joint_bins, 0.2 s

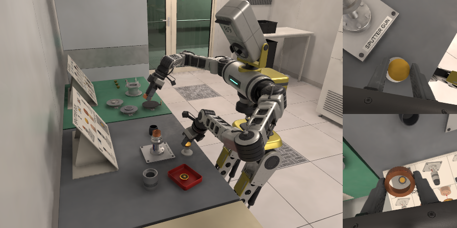R joints 85 62 -76 120 -113 79 -124, 486 -231 200, 54 6 -84, -5 100 4, 47. L joints 74 47 -96 132 -125 56 30, 345 42 63, 24 -47 -85, -89 -46 0, 37. Torso joints 431. Base. Camera 680 1051 740, -22 -87 -45, -97 24 0

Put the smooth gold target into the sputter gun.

128 128 128 128 127 128 128 85 133 128 127 129 132 128 129 63 129 128 128 128
